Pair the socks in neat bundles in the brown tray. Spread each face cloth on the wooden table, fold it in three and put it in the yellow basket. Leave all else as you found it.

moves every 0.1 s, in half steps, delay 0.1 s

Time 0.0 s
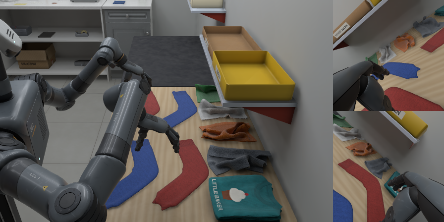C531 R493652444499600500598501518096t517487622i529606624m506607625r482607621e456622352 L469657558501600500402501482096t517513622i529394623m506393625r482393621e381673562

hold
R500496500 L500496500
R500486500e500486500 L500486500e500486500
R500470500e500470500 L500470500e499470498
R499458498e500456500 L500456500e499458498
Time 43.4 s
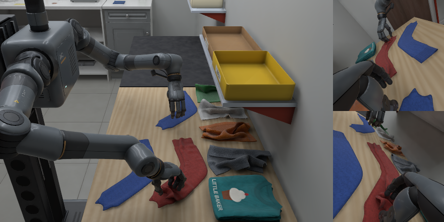C531 R500691435502600502574497567034t517523623i526571625m506574624r485575621e411600387 L511676539499600500479500598035t517477624i526428624m506424625r485426621e435644611

R500510500 L499500508t500505500m500502500
Rt500498500
hold
Li500499500
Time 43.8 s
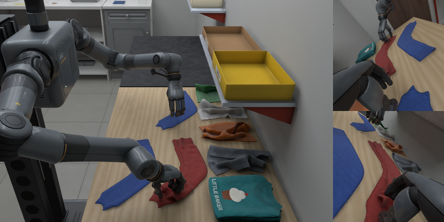C531 R501693435502600502574497567038t517520624i526574625m506575625r485575621e411601387 L510676541499600500479500598034t517478623i526428625m506427624r485426621e435644611

hold
R500500500
R500504500
R500508500
R500508500
R500506500
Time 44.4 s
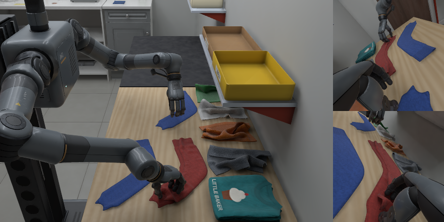C531 R501693435502600502574497567039t517519624i526574625m506575625r485575621e411601387 L510676541499600500479500598036t517479623i526427625m506427624r485426621e435644611

R500508500
R500508500
hold
R500508500
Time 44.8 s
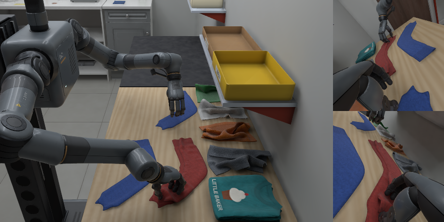C531 R501694435503600502574497567039t517519624i526574624m506574625r485575621e412602387 L510676541499600500479500598036t517479623i526427625m506427624r485426621e435644611

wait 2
Rt500502500m500499500r500499500
Rt500504499i500499500r500494500
Rt501512498i500495499m500497499
Rt500501500i500499500m500499500r500497500
Rt501512498i500494499m500496499r500498500
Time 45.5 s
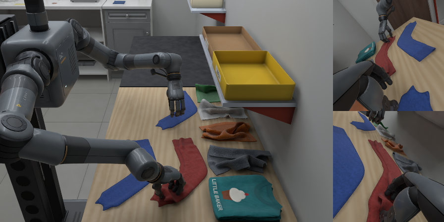C531 R501694435503600502574497567030t517525623i526571624m506572624r485569621e412602387 L510676541499600500479500598036t517479623i526427625m506427624r485426621e435644611

R496508498t502523493i499486497m500492498r500498500
Rt504533488i498481495m500490498r500497500
Rt503527488i499482495m500490498r500496500
R499506498t501512495i499490497m500493499r500495500
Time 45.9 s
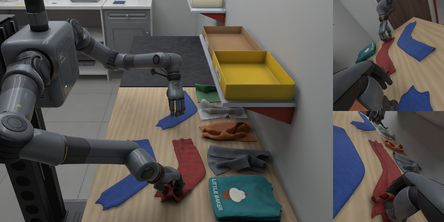C531 R501695435503600502574497567000t518546617i525561622m506563622r486566621e412603387 L510676541499600500479500598036t517479623i526427625m506427624r485426621e435644611

R498508497t501505499i499492499m500496500r500495500
R499508498t500499502i500495500m500499501r500495500
Rt500496503i500497500r500496500
Rt500495503i500498500m500499501r500496500
